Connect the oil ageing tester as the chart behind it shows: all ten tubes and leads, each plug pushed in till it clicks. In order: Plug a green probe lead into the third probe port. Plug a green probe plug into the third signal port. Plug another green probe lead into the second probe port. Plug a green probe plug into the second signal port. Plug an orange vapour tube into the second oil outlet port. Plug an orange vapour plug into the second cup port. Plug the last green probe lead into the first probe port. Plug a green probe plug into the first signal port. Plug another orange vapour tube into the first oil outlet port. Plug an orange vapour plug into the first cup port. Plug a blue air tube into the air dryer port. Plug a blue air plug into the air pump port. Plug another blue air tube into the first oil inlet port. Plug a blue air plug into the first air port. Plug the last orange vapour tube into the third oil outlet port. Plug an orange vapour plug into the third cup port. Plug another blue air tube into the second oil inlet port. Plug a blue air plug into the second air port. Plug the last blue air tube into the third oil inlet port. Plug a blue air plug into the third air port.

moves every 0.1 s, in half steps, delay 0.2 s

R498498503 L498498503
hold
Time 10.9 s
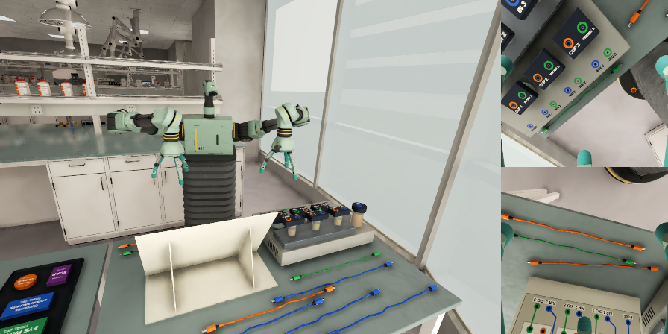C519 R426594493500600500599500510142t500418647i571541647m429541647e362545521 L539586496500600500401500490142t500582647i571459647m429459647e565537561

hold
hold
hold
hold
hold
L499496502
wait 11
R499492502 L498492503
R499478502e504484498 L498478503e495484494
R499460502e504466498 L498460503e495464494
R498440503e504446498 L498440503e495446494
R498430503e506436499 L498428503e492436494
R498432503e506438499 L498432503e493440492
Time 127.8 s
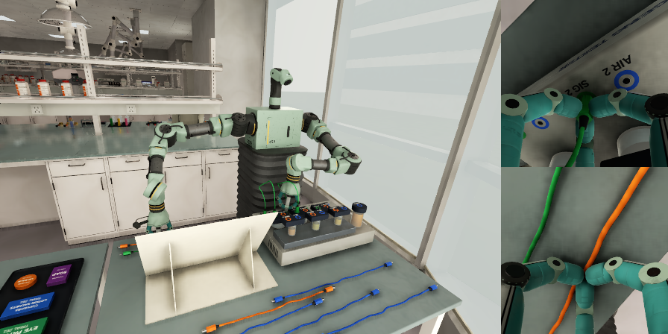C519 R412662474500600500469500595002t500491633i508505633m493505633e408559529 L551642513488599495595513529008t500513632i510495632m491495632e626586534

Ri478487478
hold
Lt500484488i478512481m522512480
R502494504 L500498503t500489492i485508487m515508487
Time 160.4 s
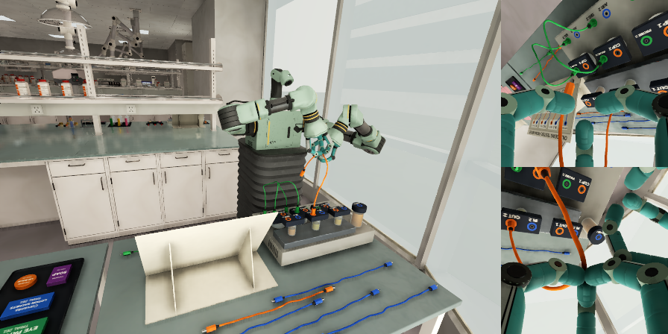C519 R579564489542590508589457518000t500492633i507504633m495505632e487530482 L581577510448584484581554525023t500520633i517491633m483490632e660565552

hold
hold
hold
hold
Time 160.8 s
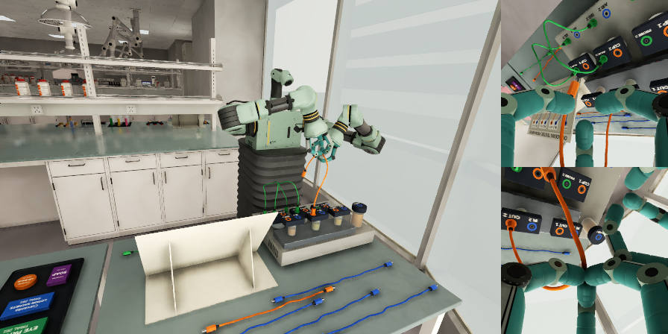C519 R579564489542590508589457518000t500492633i507504633m495505632e487530482 L581577510448584484581554525023t500520633i517491633m483490632e660565552

hold
hold
hold
hold
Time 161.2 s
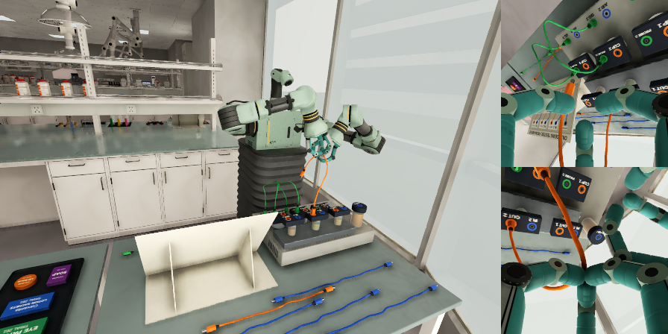C519 R579564489542590508589457518000t500492633i507504633m495505632e487530482 L581577510448584484581554525023t500520633i517491633m483490632e660565552

hold
hold
hold
hold
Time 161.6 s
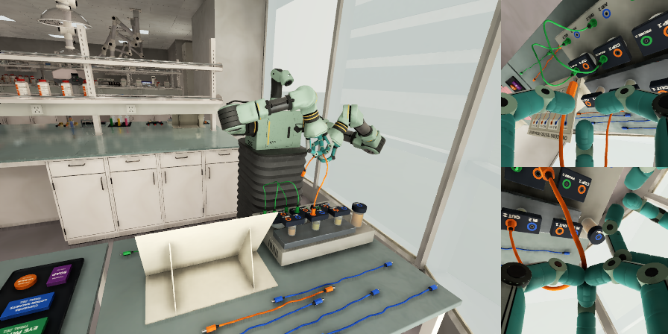C519 R579564489542590508589457518000t500492633i507504633m495505632e487530482 L581577510448584484581554525023t500520633i517491633m483490632e660565552

hold
hold
hold
hold
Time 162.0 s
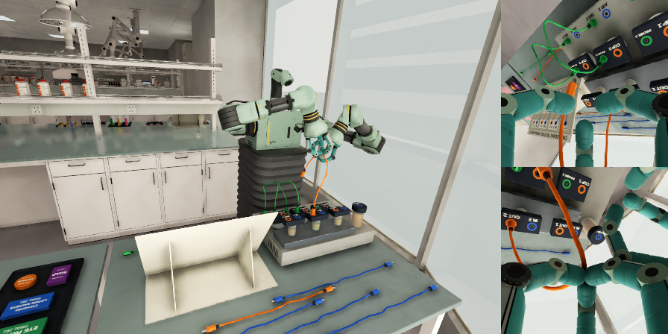C519 R579564489542590508589457518000t500492633i507504633m495505632e487530483 L581577510448584484581554525023t500520633i517491633m483490632e660565552

hold
hold
hold
L494500501503496502500t500505500i504497500m496498500
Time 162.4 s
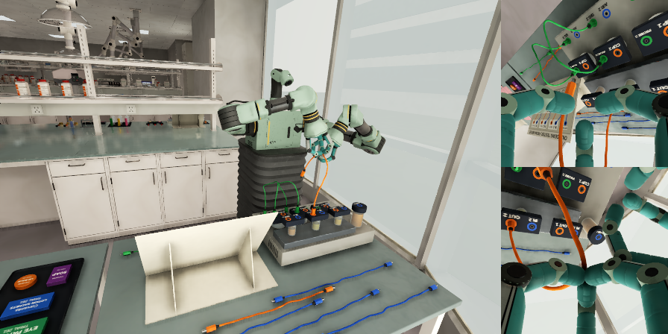C519 R579564489542590508589457518000t500492633i507504633m495505632e487530483 L581577510448584484581554525023t500520633i517491633m483490632e660565552

L490504497506492505500t500507500i507496500m493496500
L479510491510482510500
L471516485515474514500
L465520483518466516500m499499500
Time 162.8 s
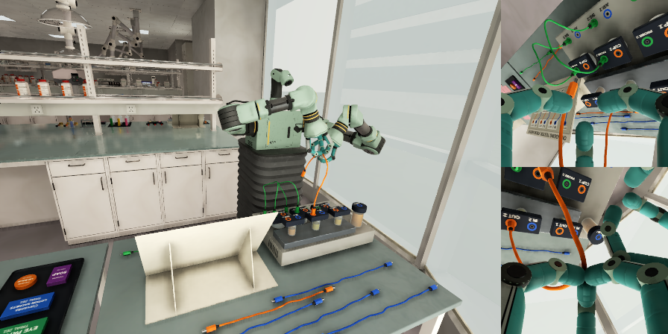C519 R579564489542590508589457518000t500492633i507504633m495505632e487530483 L580577510448584485579555528033t500525633i521488633m479488632e659567552

L461522482521462516500t500501500
L461524482522460517500
L459524481522460517500
L459526481518464516500
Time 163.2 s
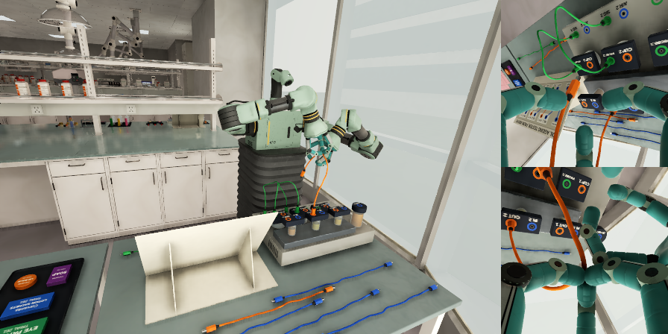C519 R579564489542590508589457518000t500492633i507504633m495505632e487530483 L574581506443580483566557549038t500527633i523487633m477486632e655573549

L458528483515470514500
L459532484510480510500
L461534485
L469530488
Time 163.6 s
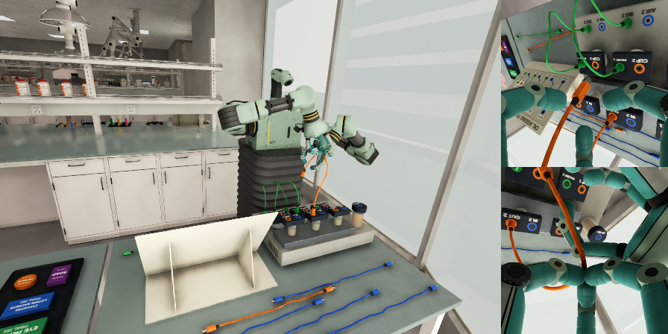C519 R579564489542590508589457518000t500492633i507504633m495505632e487530483 L568586503440577480551556565038t500527633i523487633m477486632e650581547

L476522492
hold
hold
hold
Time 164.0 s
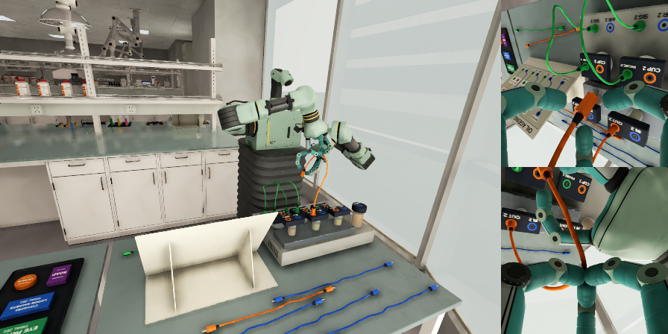C519 R579564489542590508589457518000t500492633i507504633m495505632e487530483 L563590501439577480549556567038t500527633i523487633m477486632e646584546

L498498503
hold
hold
hold
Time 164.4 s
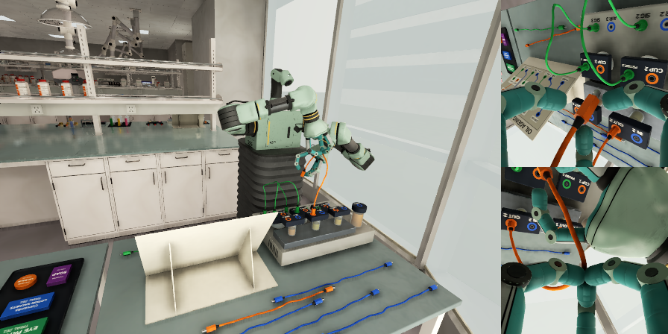C519 R579564489542590508589457518000t500492633i507504633m495505632e487530483 L563590501439577480549556567038t500527633i523487633m477486632e646584546

L497500500t500495500i496502500m504503500
L496500499
Lt500495500i496502500m504503500
Lt500497500i496503500m504502500
L498498503t500497500i496503500m504502500
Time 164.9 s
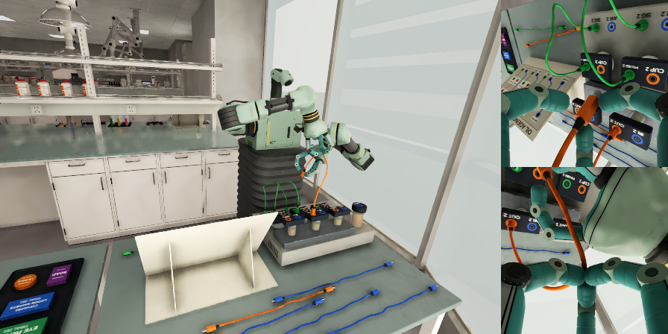C519 R579564489542590508589457518000t500492633i507504633m495505632e487530482 L563591500439577480549556567028t500522633i519489633m481489632e646585545

Lt500497500i496503500m504502500
Lt500497500i495502500m504502500
Lt500496500i495502500m504502500
Lt500496500i495502500m504502500
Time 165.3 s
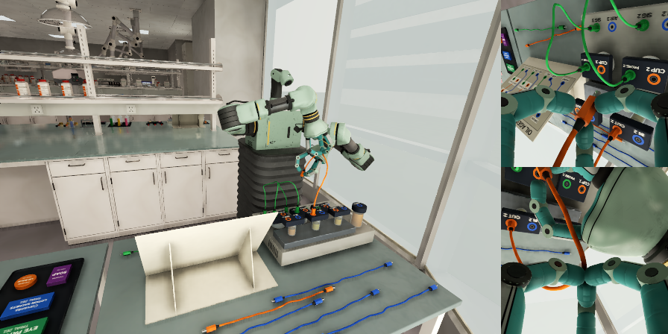C519 R579564489542590508589457518000t500492633i507504633m495505632e487530482 L563591500439577480549556567020t500519633i515492633m485491633e646585545

Lt500496500i495503500m504503500
Lt500496500i495503500m502501500
Lt500498498i496502497m504502497
Lt500492494i488507490m513507490
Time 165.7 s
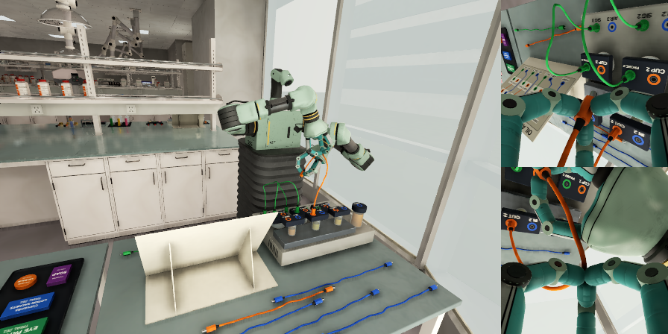C519 R579564489542590508589457518000t500492633i507504633m495505632e487530482 L563591500439577480549556567012t500514633i511494634m487493634e646585545

Lt500487489i481511482m520511482
Lt500485489i480511481m521511481
Lm520510483
Rt500515487i480488480m517488481
